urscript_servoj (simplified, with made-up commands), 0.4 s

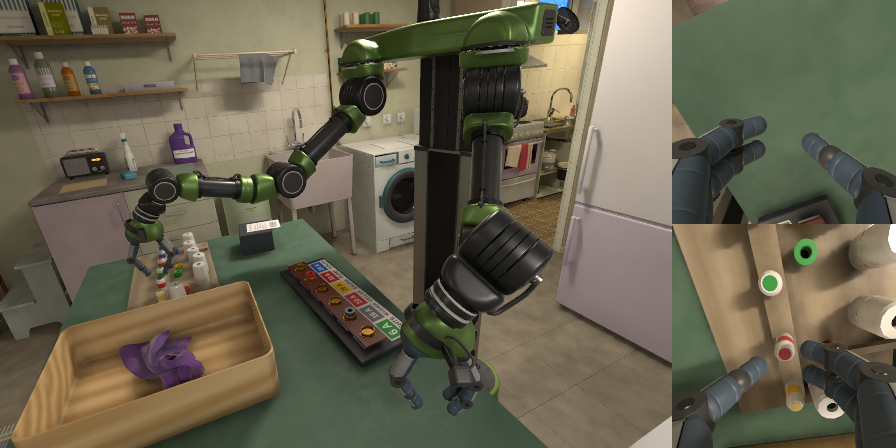R joints 5 50 56 -10 -67 -165, 797 -296 91, -1 0 -100, -95 33 0, 29, tips 0 -24 146, 12 22 146, -12 22 146. L joints 33 34 90 39 -105 125, 598 471 114, 0 0 -100, 77 -63 0, 30, tips 0 24 145, 12 -23 147, -12 -23 147. Torso joints 593. Base. Camera 902 685 529, -55 -74 -38, -78 62 -7
right: servoj([0.0801, 0.8652, 0.9796, -0.1777, -1.1701, -2.8787])
right: rq_move(197)
right: set_thumb([0.000, -0.024, 0.146])
right: set_index([0.012, 0.022, 0.146])
right: set_middle([-0.012, 0.022, 0.146])
left: servoj([0.5695, 0.5851, 1.5646, 0.6853, -1.8239, 2.1742])
left: rq_move(194)
left: set_thumb([0.000, 0.024, 0.145])
left: set_index([0.012, -0.023, 0.147])
left: set_middle([-0.012, -0.023, 0.147])
set_torso([0.593])
set_base([0.000, 0.000, 0.0000])

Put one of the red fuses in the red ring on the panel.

right: servoj([0.0798, 0.8523, 0.8963, -0.1791, -1.0768, -2.8578])
right: rq_move(209)
right: set_thumb([0.000, -0.020, 0.145])
right: set_index([0.012, 0.020, 0.146])
right: set_middle([-0.012, 0.020, 0.146])
left: set_thumb([0.000, 0.024, 0.146])
